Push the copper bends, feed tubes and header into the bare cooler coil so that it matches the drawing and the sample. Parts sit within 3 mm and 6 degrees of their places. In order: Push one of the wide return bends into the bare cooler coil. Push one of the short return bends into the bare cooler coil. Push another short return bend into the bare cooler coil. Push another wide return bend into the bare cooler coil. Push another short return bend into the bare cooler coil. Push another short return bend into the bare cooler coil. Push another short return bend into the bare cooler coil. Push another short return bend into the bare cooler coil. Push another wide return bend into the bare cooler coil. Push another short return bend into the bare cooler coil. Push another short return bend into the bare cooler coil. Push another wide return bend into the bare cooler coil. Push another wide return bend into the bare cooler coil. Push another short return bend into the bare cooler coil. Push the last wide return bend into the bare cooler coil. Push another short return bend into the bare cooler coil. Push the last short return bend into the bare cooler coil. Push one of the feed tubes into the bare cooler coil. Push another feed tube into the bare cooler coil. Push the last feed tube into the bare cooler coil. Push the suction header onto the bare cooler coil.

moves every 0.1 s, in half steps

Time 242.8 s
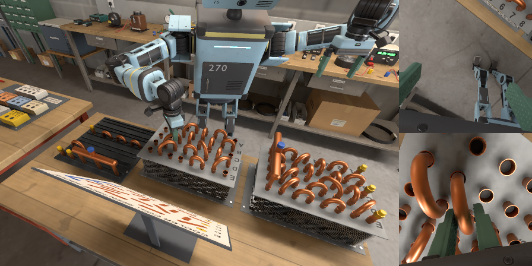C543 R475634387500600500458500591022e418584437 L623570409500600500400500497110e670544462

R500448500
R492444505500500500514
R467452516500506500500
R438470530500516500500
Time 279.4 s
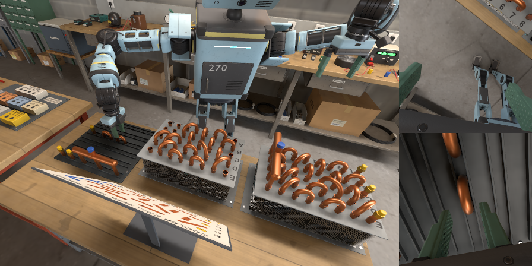C543 R403661419500600500533500594036e392574487 L623570409500600500400500497110e670544462

R500514502
R498528502
R496538504500502500500
R496538504
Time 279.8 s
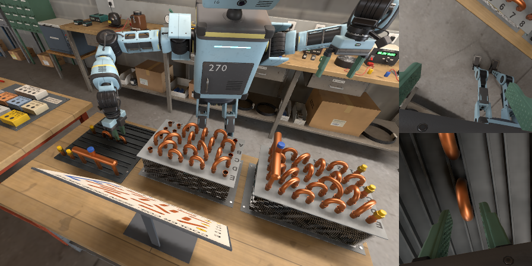C543 R403666419500600501534500594036e392575486 L623570409500600500400500497110e670544462

R496534504
R498526502
R498514500
hold
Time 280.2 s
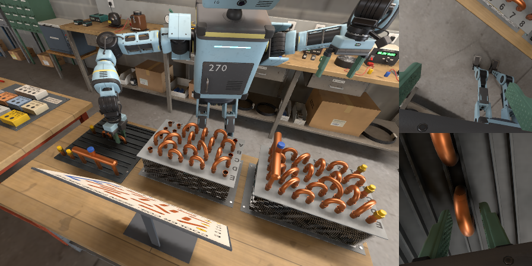C543 R402672420500600500534500594036e392577484 L623570409500600500400500497110e670544462

hold
R500500502500500500464
hold
R500500500
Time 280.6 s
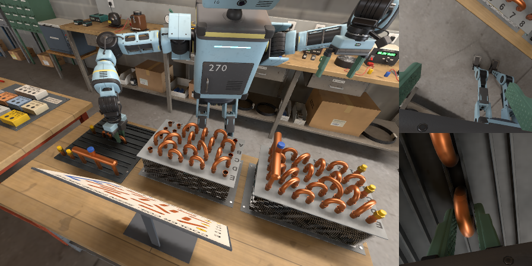C543 R402672420500600500534500594023e392577484 L623570409500600500400500497110e670544462

hold
R500496498
R502478500
R508456501
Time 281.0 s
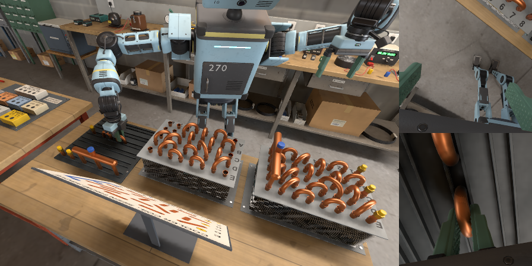C543 R402671420500600501534500594014e392576485 L623570409500600500400500497110e670544462

R532438498
R559426494
R573420493
R579420493
